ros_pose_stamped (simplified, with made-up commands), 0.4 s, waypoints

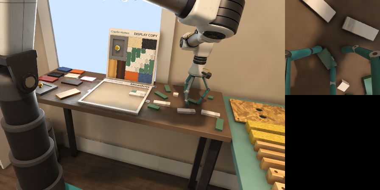R 534 -492 13, -4 2 -100, -17 98 3, 58, tips 0 -37 199, 28 16 199, -32 20 200. Base. Camera -345 -524 477, 84 28 -47, 34 -94 5
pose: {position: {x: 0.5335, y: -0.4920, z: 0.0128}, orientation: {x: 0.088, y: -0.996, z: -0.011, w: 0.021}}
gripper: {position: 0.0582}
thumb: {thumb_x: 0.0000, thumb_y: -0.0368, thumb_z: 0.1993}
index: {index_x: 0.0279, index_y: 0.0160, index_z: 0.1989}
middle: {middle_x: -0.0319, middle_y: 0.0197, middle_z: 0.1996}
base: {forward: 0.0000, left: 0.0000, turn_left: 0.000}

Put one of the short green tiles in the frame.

pose: {position: {x: 0.5318, y: -0.4873, z: 0.0328}, orientation: {x: 0.092, y: -0.996, z: -0.010, w: 0.021}}
gripper: {position: 0.0411}
thumb: {thumb_x: 0.0000, thumb_y: -0.0318, thumb_z: 0.1983}
index: {index_x: 0.0253, index_y: 0.0143, index_z: 0.1981}
middle: {middle_x: -0.0259, middle_y: 0.0138, middle_z: 0.1986}
